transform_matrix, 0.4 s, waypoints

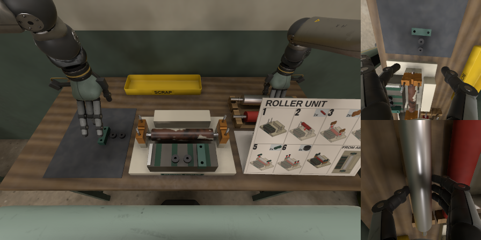R 617 -418 31, -9 2 -100, -100 0 9, 43, tips 0 -32 144, 23 29 146, 0 29 147, -23 29 147. L 446 260 164, 0 1 -100, 100 0 0, 89, tips 0 54 145, 23 -101 130, 0 -53 147, -23 -102 129. Base. Head 0 55. Camera 129 -1 558, 57 0 -82, 0 -100 0
right matrix: 0.002 -0.996 -0.090 0.617 -1.000 -0.003 0.016 -0.418 -0.017 0.090 -0.996 0.031; gripper: 0.043; thumb: 0.000 -0.032 0.144; index: 0.023 0.029 0.146; middle: 0.000 0.029 0.147; ring: -0.023 0.029 0.147
left matrix: 0.004 1.000 -0.001 0.446 1.000 -0.004 0.007 0.260 0.007 -0.001 -1.000 0.164; gripper: 0.089; thumb: 0.000 0.054 0.145; index: 0.023 -0.101 0.130; middle: 0.000 -0.053 0.147; ring: -0.023 -0.102 0.129
base: 0.000 0.000 0.000
head: 0.000 0.959

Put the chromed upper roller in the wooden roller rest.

right matrix: 0.001 -0.996 -0.092 0.617 -1.000 -0.001 -0.003 -0.422 0.003 0.092 -0.996 0.032; gripper: 0.027; thumb: 0.000 0.006 0.127; index: 0.023 0.005 0.139; middle: 0.000 0.003 0.138; ring: -0.023 0.005 0.139
left matrix: 0.004 1.000 0.000 0.445 1.000 -0.004 0.006 0.260 0.006 0.000 -1.000 0.164; gripper: 0.090; thumb: 0.000 0.055 0.145; index: 0.023 -0.103 0.129
